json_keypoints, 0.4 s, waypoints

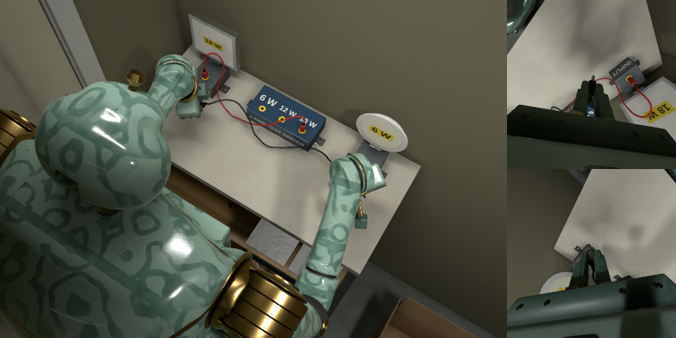R 451 -253 982, 36 -10 -93, -70 63 -33, 12. L 438 192 982, 30 3 -95, 78 57 26, 12. Base. Camera -103 -314 2166, 36 23 -91, 54 -84 0
{"right": {"points": [408.5, -241.1, 1093.5, 462.2, -262.9, 987.2, 440.1, -242.9, 976.7]}, "left": {"points": [401.8, 189.2, 1096.9, 450.0, 201.2, 986.6, 425.3, 183.2, 978.4]}, "base": [0.0, 0.0, 0.000]}

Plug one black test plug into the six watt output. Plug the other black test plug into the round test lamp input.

{"right": {"points": [412.0, -244.9, 1085.5, 484.3, -251.0, 989.4, 475.9, -233.7, 984.0]}, "left": {"points": [411.7, 159.8, 1088.4, 478.8, 150.1, 988.9, 467.0, 134.5, 984.5]}, "base": [-0.1, 0.0, 0.000]}
